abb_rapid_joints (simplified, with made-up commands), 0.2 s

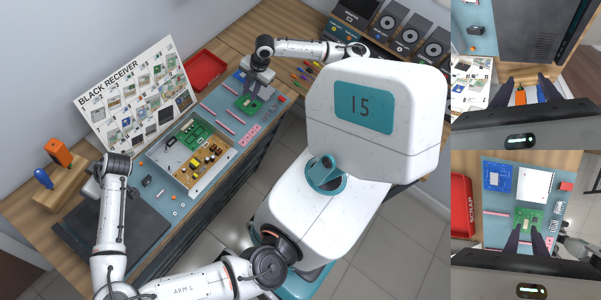R joints 92 59 -95 98 90 -87 -54, 473 -324 90, 0 0 -100, -100 -5 0, 28. L joints 104 60 -102 105 72 -76 64, 562 343 167, 44 14 -89, -29 96 0, 66. Torso joints 338. Base. Camera 108 455 1109, 23 -44 -87, -75 -65 14
T_ROB_R: MoveAbsJ [91.6,58.8,-94.5,97.8,90.3,-86.9,-53.6], v10, fine, tool0;
T_ROB_R: g_MoveTo 27.7;
T_ROB_L: MoveAbsJ [104.2,60.2,-101.8,104.7,72.0,-75.9,64.1], v10, fine, tool0;
T_ROB_L: g_MoveTo 65.8;
Set_torso [338.0];
Set_base [0.0,0.0,0.0];

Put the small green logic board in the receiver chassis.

T_ROB_R: MoveAbsJ [90.3,58.7,-94.9,97.6,89.5,-85.6,-53.7], v60, fine, tool0;
T_ROB_L: MoveAbsJ [104.2,60.1,-101.8,104.5,72.1,-75.9,64.1], v10, fine, tool0;
Set_base [-0.1,0.0,0.0];
